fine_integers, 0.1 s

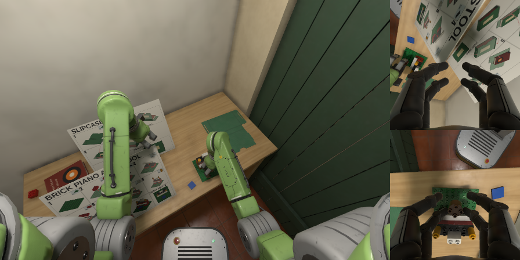R 422 -89 66, -3 -1 -100, -49 87 1, 45, tips 19 -31 146, 18 30 147, -18 22 149, -18 -21 149. L 451 199 306, 26 0 -97, 47 87 13, 25, tips 19 21 147, 18 -21 146, -18 -20 147, -18 20 147. Base. Head 0 55. Camera 103 0 864, 57 0 -82, 0 -100 0
42223,-8918,6556,7808,-30133,17,4500,1855,-3069,14638,1842,3032,14668,-1842,2238,14921,-1842,-2091,14939,45110,19908,30591,7348,27950,1008,2535,1856,2071,14654,1842,-2064,14649,-1842,-2038,14683,-1842,2007,14689,0,0,0,1,9607

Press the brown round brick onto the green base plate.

42186,-8907,4630,7801,-30154,1,4503,1855,-3075,14636,1842,3063,14674,-1842,1706,14798,-1842,-1515,14810,45117,19910,30584,7349,27953,1004,2506,1856,2058,14651,1842,-2073,14653,-1842,-2023,14642,-1842,2014,14695,0,5,-2,21,9604
